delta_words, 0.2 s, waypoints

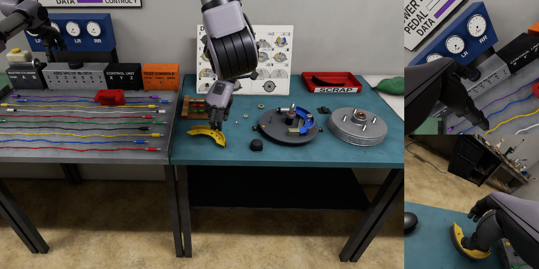R 61 542 741, 0 100 0, -48 0 -88, 44, tips 15 17 124, 23 76 125, 5 76 126, -11 40 66, -27 38 59. L -583 415 1041, 0 100 0, -4 0 -100, 96, tips 15 12 123, 26 -105 124, 5 -106 125, -16 -106 122, -40 -102 103. Base. Camera 635, -1 63 78, 100 1 0

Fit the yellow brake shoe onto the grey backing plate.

R left 31 down 28 away 36 cw 7 close 1t500500500i500500500m500500500r500500500l500500500 L left 1 up 1 B500499500
